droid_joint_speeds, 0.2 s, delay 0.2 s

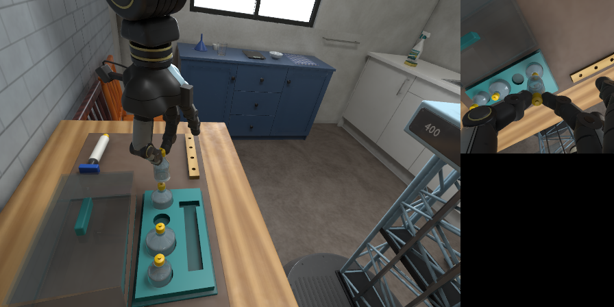R joints -30 52 -50 100 43 51 78, 733 -77 193, -3 -8 -100, -42 -90 9, 10, tips 0 -18 175, 30 95 177, 0 15 177, -30 98 175. Torso joints 637. Camera 683 320 486, -18 -79 -59, -98 12 14

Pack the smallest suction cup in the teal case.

[0.01, 0.14, 0.14, 0.00, 0.11, -0.16, 0.01, 1.00, 0.000, 0.000, 0.000, 0.000, 0.000, 0.000, 0.000, 0.000, 0.000, 0.000, 0.000, 0.000, -0.007]
